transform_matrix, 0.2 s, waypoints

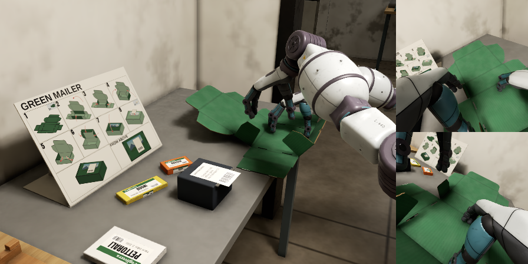R 772 -38 23, 0 16 -99, 99 17 3, 102, tips 22 -3 153, 30 118 154, 6 121 154. L 798 133 148, -10 -13 -99, -99 -1 10, 105, tips 21 5 153, 29 -120 155, 6 -120 155. Base. Camera 482 1243 596, 42 -80 -42, -88 -47 0
right matrix: -0.171 0.985 0.002 0.772 0.972 0.168 0.164 -0.038 0.161 0.030 -0.986 0.023; gripper: 0.102; thumb: 0.022 -0.003 0.153; index: 0.030 0.118 0.154; middle: 0.006 0.121 0.154
left matrix: 0.020 -0.995 -0.102 0.798 -0.992 -0.007 -0.129 0.133 0.127 0.104 -0.986 0.148; gripper: 0.105; thumb: 0.021 0.005 0.153; index: 0.029 -0.120 0.155; middle: 0.006 -0.120 0.155
base: 0.000 0.000 0.000

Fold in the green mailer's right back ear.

right matrix: -0.165 0.986 -0.009 0.770 0.971 0.164 0.173 -0.036 0.172 0.020 -0.985 0.005; gripper: 0.098; thumb: 0.023 -0.002 0.153; index: 0.029 0.118 0.155; middle: 0.005 0.115 0.155
left matrix: -0.251 -0.967 -0.043 0.784 -0.953 0.255 -0.166 0.086 0.171 -0.001 -0.985 0.150; middle: 0.006 -0.121 0.155
